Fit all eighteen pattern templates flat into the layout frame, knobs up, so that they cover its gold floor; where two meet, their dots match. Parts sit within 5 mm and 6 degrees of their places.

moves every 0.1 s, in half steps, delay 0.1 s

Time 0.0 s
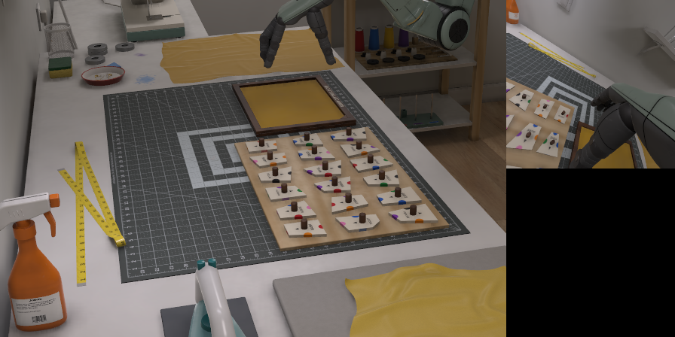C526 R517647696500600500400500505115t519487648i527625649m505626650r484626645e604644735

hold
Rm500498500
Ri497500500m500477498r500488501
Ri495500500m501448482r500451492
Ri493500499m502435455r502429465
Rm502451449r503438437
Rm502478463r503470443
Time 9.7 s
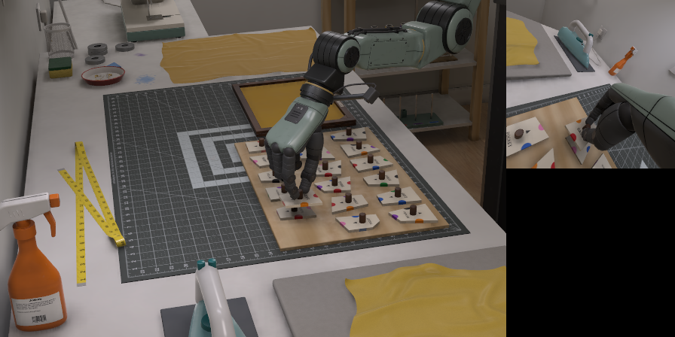C526 R510678608499600499425499433000t520542648i522569650m508554576r486551567e594632688

R486500627
R484502631501502499500
R484502631
R484502631501502499500
R483502632
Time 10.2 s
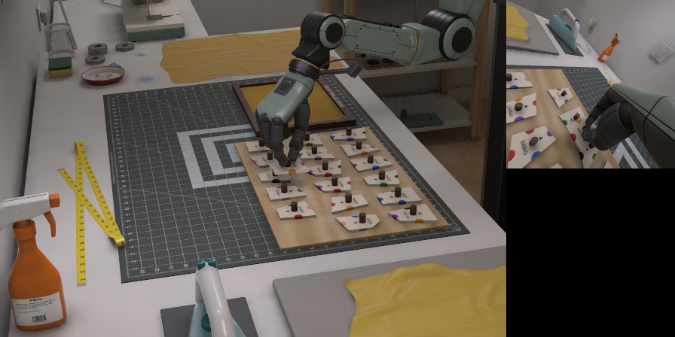C526 R506678643499600499424499435000t520542648i522569650m508554576r486551567e600641707

R483500632501502499500
R484500631
R485502632501502499500
R483502632
R483500632501502499500
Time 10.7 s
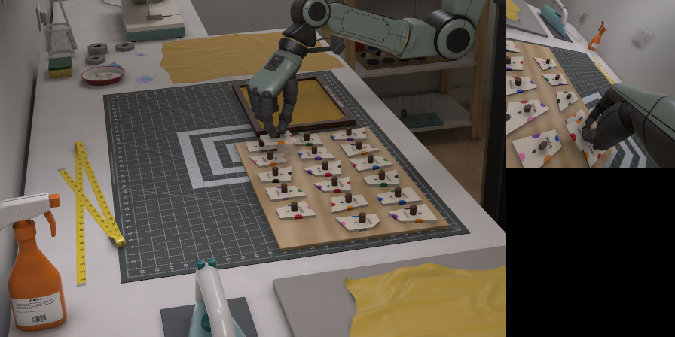C526 R502678679500600499423499436000t520542648i522569650m508554576r486551567e603644720

R483500632
R484500631503502500500
R484500631
R484500631501504499500
R484500631
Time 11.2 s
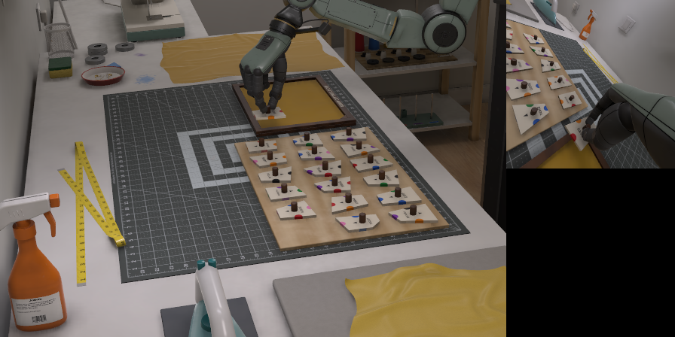C526 R498678716500600499422499438000t520542648i522569650m508554576r486551567e601643731

R483500629
R483500629503502500500
R486500630
R487500628501502499500
R485500620
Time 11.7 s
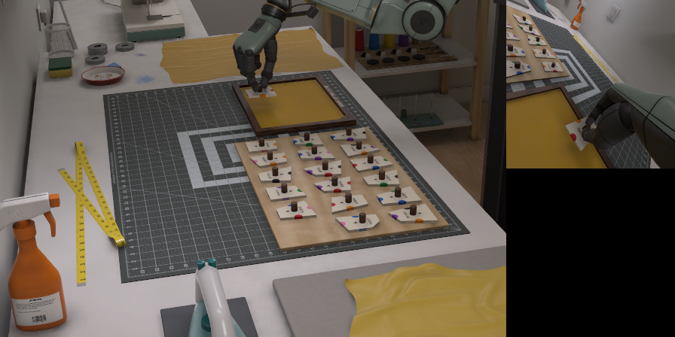C526 R493679752500600499421500439000t520542648i522569650m508554576r486551567e593638745

R487500607501502501500
R490504587
R493510569503502500500
R495520548
R497526532
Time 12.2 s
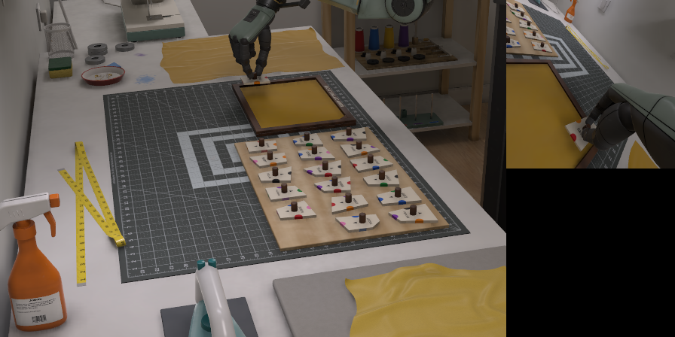C526 R491681775500600500420500440000t519542648i522569650m508554576r486551567e587632756

R498524521
R497516511
R500508503
hold
R501500499
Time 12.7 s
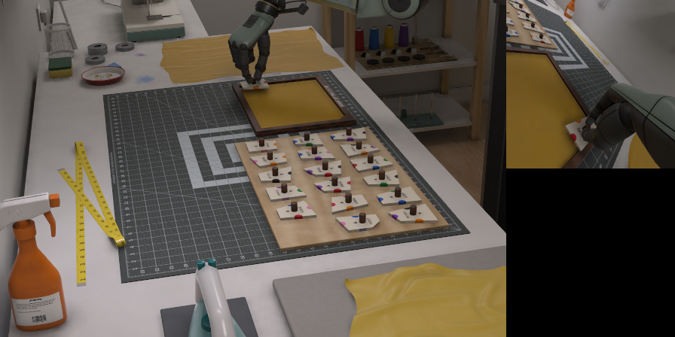C526 R490685778500600500420500440000t519542648i522569650m508554576r486551567e586631757

hold
hold
R499502499500502500500
R497504497500504500500
R500506497500504500500
R501510499
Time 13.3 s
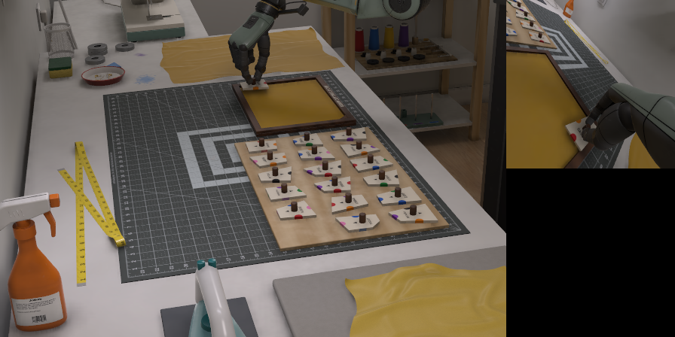C526 R490686777500600500419500441000t519542648i522569650m508554576r486551567e586631757

R500510500
R500508500
R499504501
R496502501500498500500
hold
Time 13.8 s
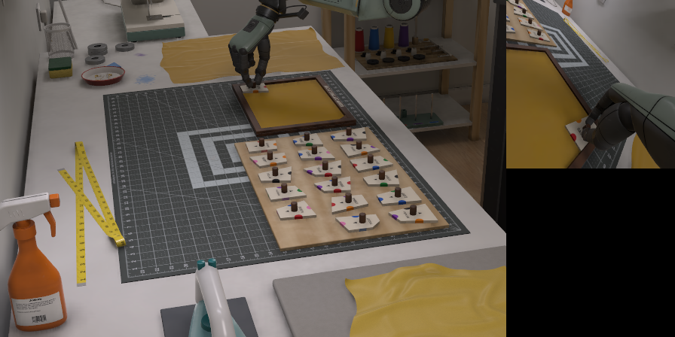C526 R490688777500600500419500442000t519542648i522569650m508554576r486551567e586631757

hold
hold
Rt502506498i501494498
Rt500502499i500498499
Rt500499500i500501500
hold
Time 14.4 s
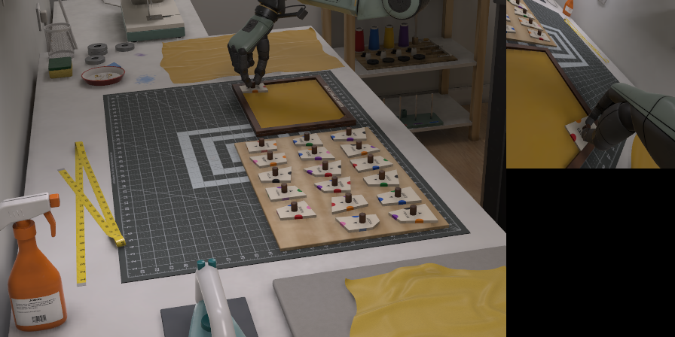C526 R489688777500600500419500441001t519541648i522569650m508554576r486551567e586631757

Rt500499500i500501500
Ri500501500
Rt500497500i499503500
Rt500493500i499508500m500499503r500499503
Rt500493500i498509500m500500505r500498507
Ri499507500m500499510r500497508
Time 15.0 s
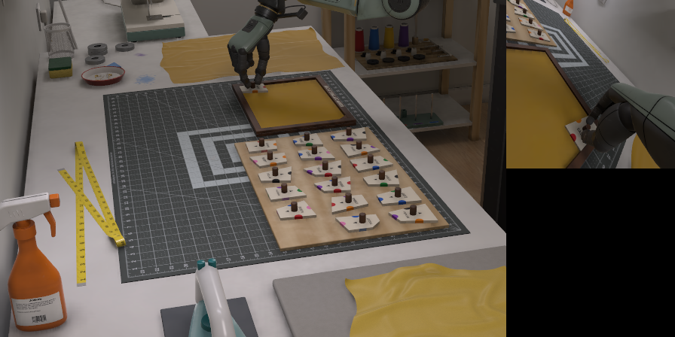C526 R489688777500600500419500441009t519536648i521575650m508553577r487551569e586631757

Rr500498508
Rm500501505r500499505
Rt500499501m500500503r500500504
Rm500500503
Rm500500502
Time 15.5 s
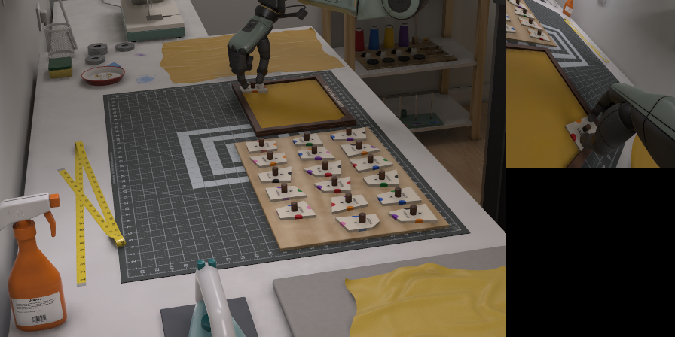C526 R489688778500600500419500441015t519532649i520580650m508553588r487548579e586631757

Rm500500502
Rm500500502
R500498500
R500490500
R500482500
R503474494
R508470485
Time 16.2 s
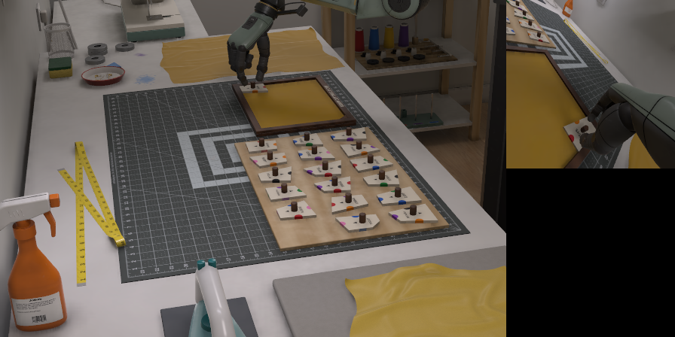C526 R490684777500600500419500441015t519532649i520580650m508553590r487548580e586631757

R516472470
R525476453t501503500i500499500
R534482434t501503499
R542490418t501507498i501495499m500500498r500500498
R550496403t500501500i500498500m499500500r500501500
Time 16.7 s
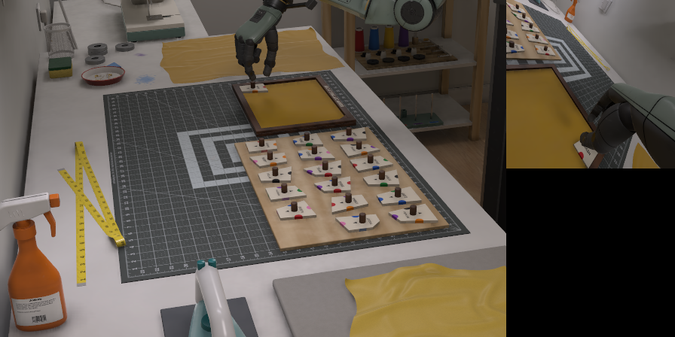C526 R499678760499600501419500441009t520536648i521577649m508553589r487548579e595639748

R554498393t500502500i500498500r500500499
R556500389t500504499i500496499m500500498r500500498
R556502389t500499500i500501500m500500501r500500501
R557502391499498499500m500500501
R557502391r500500502
